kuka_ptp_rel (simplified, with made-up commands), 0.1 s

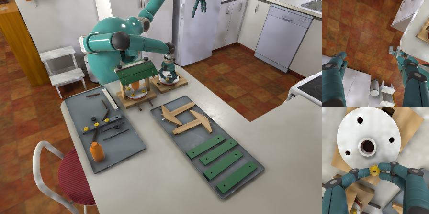R joints 122 31 -104 89 -62 65 -119, 441 31 62, -4 2 -100, 98 20 -3, 17, tips 0 -20 130, 12 14 131, -12 15 131. L joints 16 128 8 78 -54 108 -90, 337 518 340, 0 0 -100, 0 -100 0, 126, tips 0 75 145, 12 -74 147, -12 -74 147. Torso joints 471. Base. Camera 1116 -854 874, -46 56 -69, 77 64 0

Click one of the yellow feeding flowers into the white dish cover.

R: PTP_REL {A1 -0.42, A2 -0.35, A3 -0.21, A4 -0.22, A5 -0.34, A6 -0.28, A7 0.07}
R: GRIP(2.0)
L: PTP_REL {A1 -0.20, A2 0.05, A3 0.06, A4 -0.11, A5 0.04, A6 -0.06, A7 -0.10}
